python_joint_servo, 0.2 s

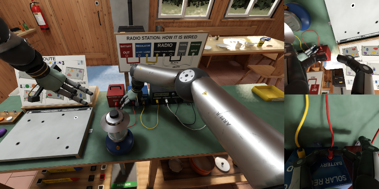R joints 96 -5 -127 42 -51 29 51, 728 1 41, 17 17 -97, -16 98 15, 7, tips 0 -15 129, 23 78 145, 0 9 130, -23 77 145. L joints 137 51 -121 109 -71 17 37, 566 272 278, 32 -11 -94, 36 93 1, 24, tips 0 22 129, 23 -101 131, 0 -20 131, -23 -103 129. Torso joints 697. Base. Camera 138 -6 614, 77 -7 -64, -9 -100 0
right.servo_j([1.674, -0.084, -2.222, 0.729, -0.890, 0.510, 0.886])
right.gripper.move(0.007)
right.move_thumb(0.000, -0.015, 0.129)
right.move_index(0.023, 0.078, 0.145)
right.move_middle(0.000, 0.009, 0.130)
right.move_ring(-0.023, 0.077, 0.145)
left.servo_j([2.397, 0.894, -2.120, 1.909, -1.231, 0.302, 0.640])
left.gripper.move(0.024)
left.move_thumb(0.000, 0.022, 0.129)
left.move_index(0.023, -0.101, 0.131)
left.move_middle(0.000, -0.020, 0.131)
left.move_ring(-0.023, -0.103, 0.129)
torso.move(0.697)
base.move(0.000, 0.000, 0.000)

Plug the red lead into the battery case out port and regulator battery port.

right.servo_j([1.683, -0.069, -2.207, 0.765, -0.893, 0.487, 0.890])
right.gripper.move(0.000)
right.move_thumb(0.000, 0.001, 0.118)
right.move_index(0.023, 0.077, 0.145)
right.move_middle(0.000, -0.015, 0.112)
right.move_ring(-0.023, 0.078, 0.145)
left.servo_j([2.400, 0.897, -2.119, 1.914, -1.233, 0.301, 0.641])
left.gripper.move(0.025)
left.move_index(0.023, -0.104, 0.128)
left.move_ring(-0.023, -0.102, 0.130)
base.move(0.001, 0.000, 0.000)
